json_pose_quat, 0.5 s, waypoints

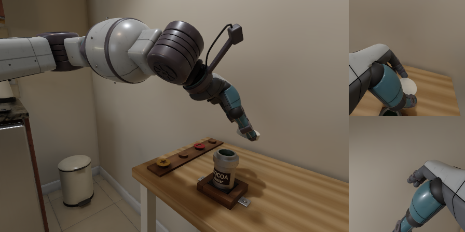R 708 -295 1298, 82 55 13, 57 -82 -11, 119, tips 21 -14 152, 30 130 154, 6 130 155. L 732 -96 1014, 28 -56 -78, -90 -43 -1, 30, tips 22 -24 153, 22 -92 154, 9 -56 79. Base. Camera 312 -223 1139, 73 64 -24, 66 -75 3
{"right": {"position": [0.708, -0.295, 1.298], "rotation": [0.258, -0.639, -0.157, -0.707], "gripper": 0.119, "thumb": [0.021, -0.014, 0.152], "index": [0.030, 0.130, 0.154], "middle": [0.006, 0.130, 0.155]}, "left": {"position": [0.732, -0.096, 1.014], "rotation": [0.172, 0.797, -0.506, 0.282], "gripper": 0.030, "thumb": [0.022, -0.024, 0.153], "index": [0.022, -0.092, 0.154], "middle": [0.009, -0.056, 0.079]}, "base": [0.000, 0.000, 0.000]}

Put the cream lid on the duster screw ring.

{"left": {"position": [0.692, -0.087, 1.000], "gripper": 0.015, "thumb": [0.023, -0.033, 0.152], "index": [0.023, -0.083, 0.153]}}
